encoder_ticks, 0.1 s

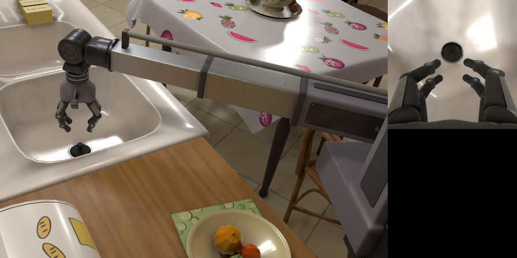R joints -69 209 209 1 -90 -21, 367 839 811, -1 0 -100, 0 100 0, 43, tips 18 -29 147, 18 30 147, -18 29 147, -18 -29 147. Torso joints 727. Camera -678 728 1637, 77 -16 -62, -11 -99 12
1262,209,209,2057,1021,1810,43,18,-29,147,18,30,147,-18,29,147,-18,-29,147,727

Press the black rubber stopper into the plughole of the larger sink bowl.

1262,209,209,2057,1021,1810,43,18,-29,147,18,29,147,-18,29,147,-18,-29,147,754
